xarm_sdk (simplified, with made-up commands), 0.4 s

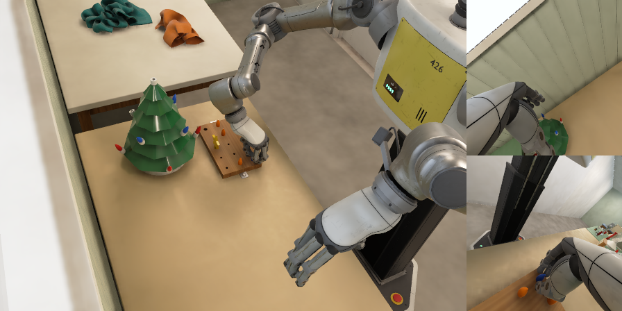R 392 -234 42, 0 0 -100, -50 87 1, 15, tips 16 34 134, 25 64 136, 7 66 135, -11 43 71. L 564 300 441, 0 0 -100, -100 0 0, 104, tips 9 10 133, 25 -112 135, 6 -113 135, -11 -113 131. Base. Camera 875 543 1059, -31 -59 -75, -91 41 6
right.set_servo_cartesian([391.9, -233.9, 42.0, 179.6, -0.1, -150.2])
right.set_gripper_position(124)
right.move_thumb(15.8, 34.0, 134.0)
right.move_index(25.5, 64.5, 135.7)
right.move_middle(7.2, 66.2, 135.2)
right.move_ring(-10.7, 43.4, 71.2)
left.set_servo_cartesian([563.7, 300.1, 441.4, 179.9, 0.0, -90.0])
left.set_gripper_position(850)
left.move_thumb(8.8, 9.9, 133.1)
left.move_index(24.9, -112.5, 134.8)
left.move_middle(6.5, -112.6, 135.3)
left.move_ring(-11.4, -113.2, 131.3)
base.move(0.0, 0.0, 0.0)

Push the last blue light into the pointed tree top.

right.set_servo_cartesian([391.9, -233.6, 38.3, 179.7, 0.0, -150.2])
right.set_gripper_position(21)
right.move_thumb(16.9, 38.6, 134.0)
right.move_index(25.5, 54.9, 135.6)
right.move_middle(7.2, 58.2, 135.2)
right.move_ring(-10.7, 43.4, 71.3)
left.set_servo_cartesian([563.4, 300.2, 441.5, 179.9, 0.0, -90.0])
base.move(-0.1, 0.0, 0.0)
